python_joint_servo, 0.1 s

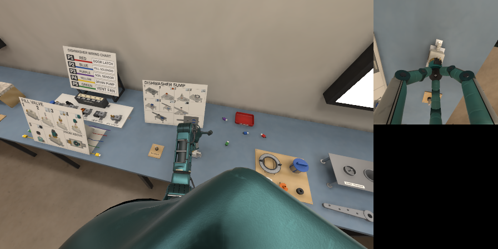R joints 53 18 84 -17 -67 -154, 331 -385 938, -1 3 -100, -21 98 3, 19, tips 0 -18 151, 16 9 152, -16 9 152. Torso joints 834. Base. Head -49 54. Camera 78 -55 1718, 38 -44 -81, -75 -66 0
arm.servo_j([0.931, 0.309, 1.461, -0.292, -1.165, -2.681])
arm.gripper.move(0.019)
arm.move_thumb(0.000, -0.018, 0.151)
arm.move_index(0.016, 0.009, 0.152)
arm.move_middle(-0.016, 0.009, 0.152)
torso.move(0.834)
base.move(0.000, 0.000, 0.000)
head.move(-0.849, 0.951)

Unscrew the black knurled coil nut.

arm.servo_j([0.958, 0.291, 1.492, -0.161, -1.124, -2.894])
arm.gripper.move(0.023)
arm.move_thumb(0.000, 0.012, 0.132)
arm.move_index(-0.020, -0.012, 0.122)
arm.move_middle(0.020, -0.012, 0.120)
